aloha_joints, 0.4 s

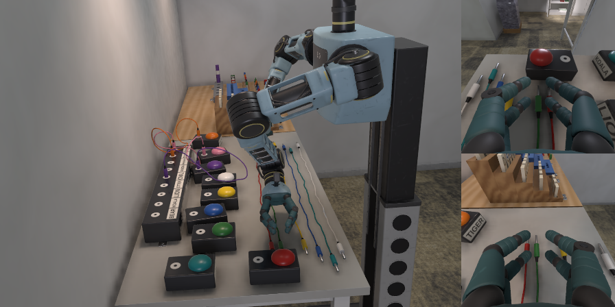R joints 68 78 -124 116 24 -97 -114, 272 -530 87, 0 -84 -54, -100 0 0, 22, tips 19 -19 131, 19 19 131, -19 19 131, -19 -19 131. L joints 78 2 -138 100 85 -102 -71, 266 205 69, -1 85 -53, 100 1 0, 21, tips 19 19 131, 19 -19 131, -19 -20 131, -19 19 131. Torso joints 841. Base. Camera 355 1197 705, 3 -92 -38, -100 0 -8
[1.358, 0.028, -2.401, 1.752, 1.476, -1.779, -1.237, 0.19, 0.019, 0.019, 0.131, 0.019, -0.019, 0.131, -0.019, -0.020, 0.131, -0.019, 0.019, 0.131, 1.180, 1.359, -2.162, 2.028, 0.417, -1.691, -1.981, 0.19, 0.019, -0.019, 0.131, 0.019, 0.019, 0.131, -0.019, 0.019, 0.131, -0.019, -0.019, 0.131, 0.841, 0.000, 0.000, 0.000]

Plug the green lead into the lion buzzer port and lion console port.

[1.355, 0.028, -2.403, 1.750, 1.474, -1.778, -1.236, 0.19, 0.019, 0.019, 0.131, 0.019, -0.019, 0.131, -0.019, -0.020, 0.131, -0.019, 0.019, 0.131, 1.131, 1.328, -2.166, 1.935, 0.395, -1.616, -1.960, 0.19, 0.019, -0.018, 0.131, 0.019, 0.019, 0.131, -0.019, 0.020, 0.131, -0.019, -0.019, 0.131, 0.841, 0.000, 0.000, 0.000]
